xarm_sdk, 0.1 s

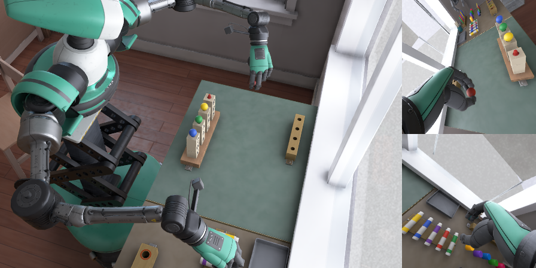R 641 -417 192, 0 0 -100, 100 1 0, 41, tips 16 19 124, 24 75 125, 6 75 125, -10 41 66, -21 39 59. L 569 255 155, 1 1 -100, -37 93 0, 19, tips 15 -29 124, 24 -63 126, 6 -64 125, -10 -41 59, -22 -40 53. Base. Camera 708 -805 1157, -19 60 -78, 95 31 1
right.set_servo_cartesian([641.0, -417.0, 192.2, 180.0, 0.0, 90.5])
right.set_gripper_position(366)
right.move_thumb(15.5, 18.6, 124.4)
right.move_index(24.0, 74.6, 125.3)
right.move_middle(5.9, 75.3, 125.4)
right.move_ring(-10.0, 40.6, 65.9)
right.move_little(-21.1, 39.1, 59.2)
left.set_servo_cartesian([568.9, 255.0, 154.6, 179.9, 0.6, -158.2])
left.set_gripper_position(170)
left.move_thumb(14.9, -29.1, 124.4)
left.move_index(24.0, -62.6, 126.0)
left.move_middle(5.7, -64.0, 124.9)
left.move_ring(-9.7, -41.5, 59.1)
left.move_little(-21.7, -40.4, 53.4)
base.move(0.0, 0.0, 0.0)

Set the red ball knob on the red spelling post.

right.set_servo_cartesian([640.8, -417.1, 192.4, 179.9, 0.0, 90.5])
right.set_gripper_position(368)
right.move_thumb(15.6, 18.8, 124.4)
right.move_index(24.0, 74.7, 125.2)
right.move_ring(-10.0, 40.6, 66.0)
right.move_little(-20.9, 39.2, 59.1)
left.set_servo_cartesian([521.1, 221.5, 163.2, 179.9, 0.1, -168.2])
left.set_gripper_position(38)
left.move_thumb(15.8, -35.8, 122.8)
left.move_index(23.3, -58.5, 125.0)
left.move_middle(5.7, -62.0, 124.2)
left.move_ring(-9.8, -41.6, 59.0)
left.move_little(-21.4, -40.5, 53.2)
